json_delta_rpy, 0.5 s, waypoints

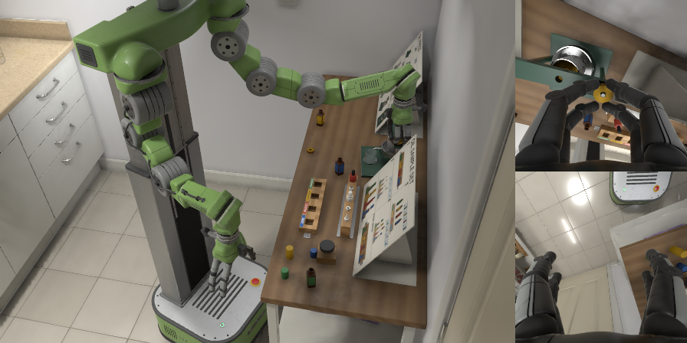R 414 -318 172, 0 0 -100, 0 100 0, 126, tips 18 -74 147, 18 74 147, -18 74 147, -18 -74 147. L 585 461 174, 1 1 -100, 63 -78 0, 8, tips 19 13 145, 18 -10 144, -18 -10 142, -18 9 142. Base. Camera 1034 -1022 1350, -44 61 -66, 84 54 -6

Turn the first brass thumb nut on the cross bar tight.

{"right": {"position": {"x": -1.1, "y": -0.8, "z": 0.3}, "rotation": {"roll": 0.0, "pitch": -0.1, "yaw": 0.0}, "index": {"index_x": 0.0, "index_y": -0.1, "index_z": 0.0}, "middle": {"middle_x": 0.0, "middle_y": -0.1, "middle_z": 0.0}, "ring": {"ring_x": 0.0, "ring_y": 0.1, "ring_z": 0.0}}, "left": {"position": {"x": -3.2, "y": -2.6, "z": -0.7}, "rotation": {"roll": -0.1, "pitch": 0.4, "yaw": 0.1}, "grip": 0.37, "thumb": {"thumb_x": -1.4, "thumb_y": 19.9, "thumb_z": 1.2}, "index": {"index_x": 0.0, "index_y": -22.3, "index_z": 2.4}, "middle": {"middle_x": 0.0, "middle_y": -17.5, "middle_z": 4.6}, "ring": {"ring_x": 0.0, "ring_y": 18.9, "ring_z": 4.8}}, "base": {"forward": -0.2, "left": -0.2, "turn_left": 0.0}}
